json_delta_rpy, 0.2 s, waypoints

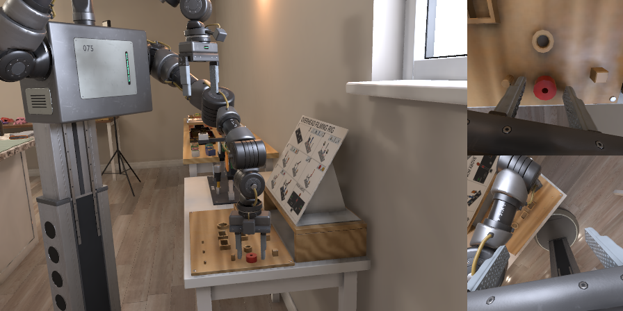R 456 27 478, 0 0 -100, 0 -100 0, 110. L 570 63 20, -1 0 -100, 91 41 0, 54. Base. Camera 1091 -810 512, -53 82 -20, 84 54 -4

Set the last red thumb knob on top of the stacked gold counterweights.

{"right": {"position": {"x": 0.2, "y": 0.5, "z": -0.1}}, "left": {"position": {"x": 0.7, "y": 0.2, "z": -5.2}, "rotation": {"roll": 0.0, "pitch": -0.2, "yaw": 0.0}}, "base": {"forward": 0.3, "left": 0.0, "turn_left": 0.0}}
